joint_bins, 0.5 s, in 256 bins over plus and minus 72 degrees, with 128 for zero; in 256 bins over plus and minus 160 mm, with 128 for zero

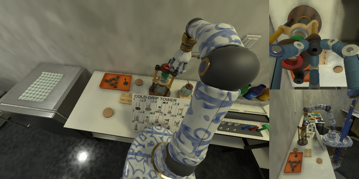R joints 5 20 1 84 0 76 -153, 529 -34 331, 0 0 -100, -86 51 0, 21, tips 0 -19 146, 17 9 146, -15 9 146. Torso joints 578. Base. Head 8 53. Camera 13 161 774, 59 8 -80, 14 -99 0

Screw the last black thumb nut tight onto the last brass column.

128 128 128 130 128 126 128 12 128 128 128 128 128 128 128 128 128 128 128 128 128 128 128
